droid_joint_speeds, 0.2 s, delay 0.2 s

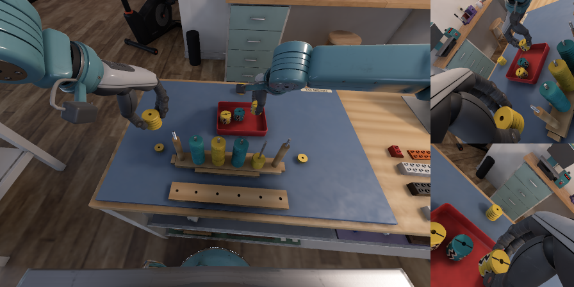R joints 103 35 -101 107 51 -75 85, 570 -132 89, 0 -1 -100, 100 -8 0, 28, tips 16 25 124, 24 68 125, 7 68 125. L joints 109 56 -82 137 75 -72 51, 421 133 200, 0 1 -100, -82 57 1, 28, tips 15 -26 124, 24 -68 125, 6 -70 125. Torso joints 232. Base. Head 0 56. Camera 171 0 473, 56 0 -83, 0 -100 0

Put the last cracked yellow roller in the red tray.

[-0.09, -0.01, -0.03, -0.04, -0.10, 0.05, 0.03, 0.85, 0.000, 0.000, 0.000, 0.000, 0.000, 0.000, 0.000, 0.000, 0.000, 0.00, 0.00, 0.00, 0.00, 0.00, 0.00, 0.00, 0.86, 0.000, 0.000, 0.000, 0.000, 0.000, 0.000, 0.000, 0.000, 0.000, 0.000, 0.000, 0.000, 0.00, 0.00, 0.00]
